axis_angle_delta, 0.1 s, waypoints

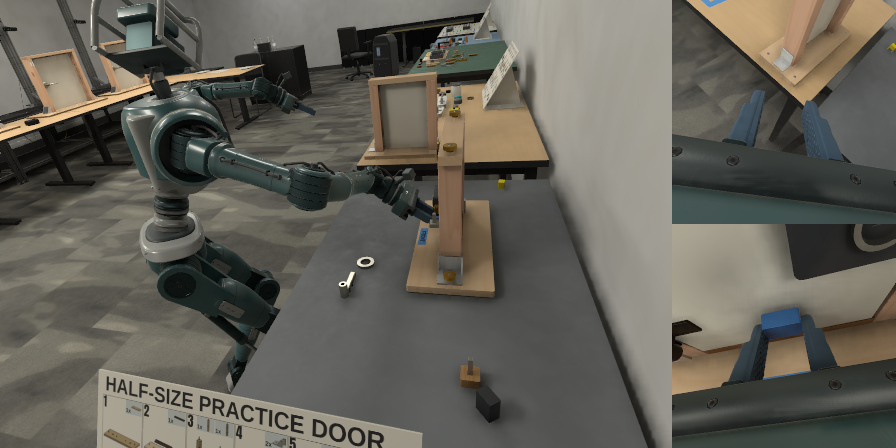R 602 -391 828, 64 -52 -57, -64 -77 0, 35. L 524 305 1031, 82 -8 -57, -10 -100 1, 39. Base. Camera 38 -1207 1378, 28 83 -48, 91 -39 -14

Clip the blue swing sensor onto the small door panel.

right position: 0.5 -0.5 -0.1; rotation: 0.37 0.93 0.09 0.1; gripper: 2.5
left position: 0.0 -0.1 0.0; rotation: 0.37 0.49 -0.79 0.6
base: -0.1 0.0 0.0
